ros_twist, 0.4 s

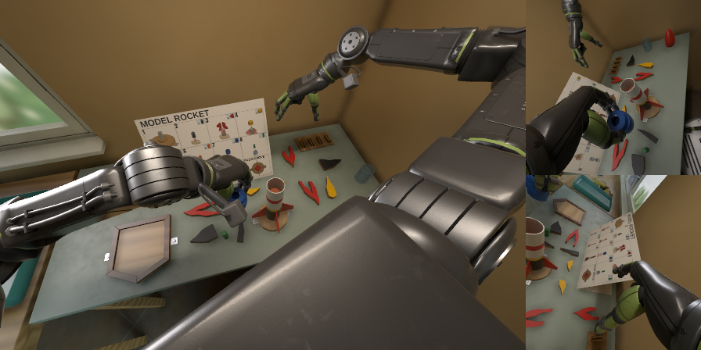R 423 -402 273, 0 0 -100, 62 78 0, 96, tips 15 -12 123, 24 106 124, 6 106 125, -10 40 66, -22 39 60. L 290 -109 277, 0 1 -100, -40 92 1, 36, tips 16 -18 124, 23 -69 125, 6 -68 125, -10 -43 56, -22 -42 51. Base. Camera 82 -43 674, 46 -31 -83, -56 -83 0

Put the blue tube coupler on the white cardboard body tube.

right_twist: {linear: {x: 0.001, y: -0.001, z: 0.000}, angular: {x: 0.00, y: 0.00, z: 0.00}}
right_gripper: {position: 0.096}
right_thumb: {thumb_x: 0.000, thumb_y: 0.000, thumb_z: 0.000}
right_index: {index_x: 0.000, index_y: 0.000, index_z: 0.000}
right_middle: {middle_x: 0.000, middle_y: 0.000, middle_z: 0.000}
right_ring: {ring_x: 0.000, ring_y: 0.000, ring_z: 0.000}
right_little: {little_x: 0.000, little_y: 0.000, little_z: 0.000}
left_twist: {linear: {x: -0.014, y: -0.215, z: 0.045}, angular: {x: -0.01, y: -0.01, z: -0.28}}
left_gripper: {position: 0.021}
left_thumb: {thumb_x: -0.002, thumb_y: -0.003, thumb_z: -0.001}
left_index: {index_x: 0.000, index_y: 0.000, index_z: 0.000}
left_middle: {middle_x: 0.000, middle_y: 0.000, middle_z: 0.000}
left_ring: {ring_x: 0.000, ring_y: 0.000, ring_z: 0.000}
left_little: {little_x: 0.000, little_y: 0.000, little_z: 0.000}
cmd_vel: {linear: {x: 0.000, y: 0.000}, angular: {z: 0.000}}
